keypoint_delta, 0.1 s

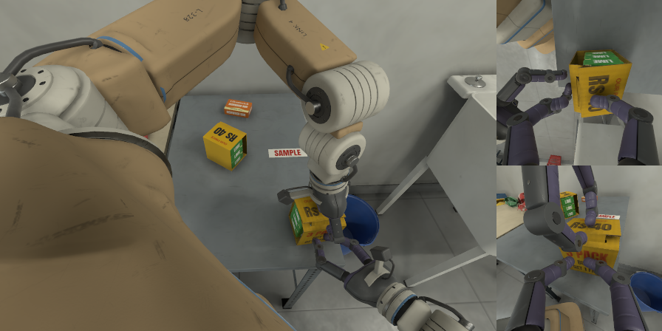R 161 508 197, -46 41 79, 88 15 44, 13, tips 0 -16 146, 0 14 146. L 163 474 228, 21 98 -2, -15 5 99, 30, tips 0 24 130, 0 -23 131. Base. Head 53 51. Camera 1376, 0 78 62, 100 0 0

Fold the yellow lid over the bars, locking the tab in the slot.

R500499503495500498503501502t500500500i500501501 L500503502499501505500500496i500500500 B500500500
